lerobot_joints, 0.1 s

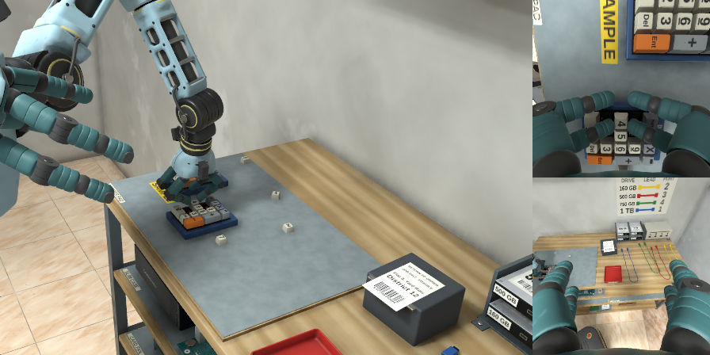R joints 77 36 -29 122 84 -84 112, 430 -33 464, 48 74 -48, 84 -55 -1, 112, tips 19 -66 131, 19 66 131, -19 66 131, -19 -66 131. L joints 19 132 -76 130 -87 41 66, 140 517 38, -19 10 -98, 47 88 0, 12, tips 19 14 109, 19 -14 109, -19 -14 109, -19 14 109. Torso joints 715. Base. Camera 805 -400 705, -41 78 -48, 87 49 5
{"right_j1.pos": 76.9, "right_j2.pos": 35.7, "right_j3.pos": -29.2, "right_j4.pos": 121.8, "right_j5.pos": 83.7, "right_j6.pos": -83.9, "right_j7.pos": 111.8, "right_grip.pos": 100, "right_thumb_x.pos": 18.6, "right_thumb_y.pos": -65.8, "right_thumb_z.pos": 131.2, "right_index_x.pos": 18.6, "right_index_y.pos": 65.7, "right_index_z.pos": 131.2, "right_middle_x.pos": -18.6, "right_middle_y.pos": 65.7, "right_middle_z.pos": 131.2, "right_ring_x.pos": -18.6, "right_ring_y.pos": -65.7, "right_ring_z.pos": 131.2, "left_j1.pos": 19.3, "left_j2.pos": 132.1, "left_j3.pos": -75.7, "left_j4.pos": 129.6, "left_j5.pos": -87.3, "left_j6.pos": 41.2, "left_j7.pos": 66.3, "left_grip.pos": 11, "left_thumb_x.pos": 18.6, "left_thumb_y.pos": 14.1, "left_thumb_z.pos": 109.4, "left_index_x.pos": 18.6, "left_index_y.pos": -14.0, "left_index_z.pos": 109.2, "left_middle_x.pos": -18.6, "left_middle_y.pos": -14.4, "left_middle_z.pos": 108.7, "left_ring_x.pos": -18.6, "left_ring_y.pos": 14.3, "left_ring_z.pos": 109.0, "t1.pos": 715.2, "forward.pos": 0.0, "left.pos": 0.0, "turn_left.pos": 0.0}

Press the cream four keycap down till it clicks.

{"right_j1.pos": 76.9, "right_j2.pos": 35.7, "right_j3.pos": -29.2, "right_j4.pos": 121.8, "right_j5.pos": 83.7, "right_j6.pos": -83.9, "right_j7.pos": 111.8, "right_grip.pos": 100, "right_thumb_x.pos": 18.6, "right_thumb_y.pos": -65.8, "right_thumb_z.pos": 131.2, "right_index_x.pos": 18.6, "right_index_y.pos": 65.7, "right_index_z.pos": 131.2, "right_middle_x.pos": -18.6, "right_middle_y.pos": 65.7, "right_middle_z.pos": 131.2, "right_ring_x.pos": -18.6, "right_ring_y.pos": -65.7, "right_ring_z.pos": 131.2, "left_j1.pos": 17.7, "left_j2.pos": 131.8, "left_j3.pos": -72.4, "left_j4.pos": 129.8, "left_j5.pos": -87.8, "left_j6.pos": 45.5, "left_j7.pos": 68.7, "left_grip.pos": 11, "left_thumb_x.pos": 18.6, "left_thumb_y.pos": 14.2, "left_thumb_z.pos": 109.3, "left_index_x.pos": 18.6, "left_index_y.pos": -14.1, "left_index_z.pos": 109.3, "left_middle_x.pos": -18.6, "left_middle_y.pos": -14.7, "left_middle_z.pos": 108.6, "left_ring_x.pos": -18.6, "left_ring_y.pos": 14.6, "left_ring_z.pos": 108.9, "t1.pos": 715.2, "forward.pos": 0.0, "left.pos": 0.0, "turn_left.pos": 0.0}
